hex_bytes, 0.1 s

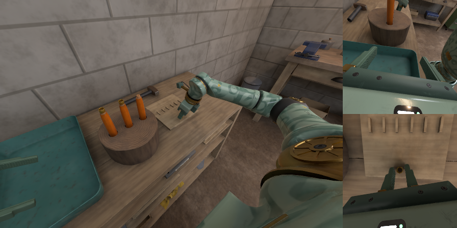R 54 433 459, -28 94 20, 57 -1 82, 25. L -339 316 108, 73 42 54, 58 3 -82, 110. Base. Head -36 43. Camera 464, 0 68 73, 100 0 0

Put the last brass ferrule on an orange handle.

800800800800800800C4D800800800800800800000800800800800800
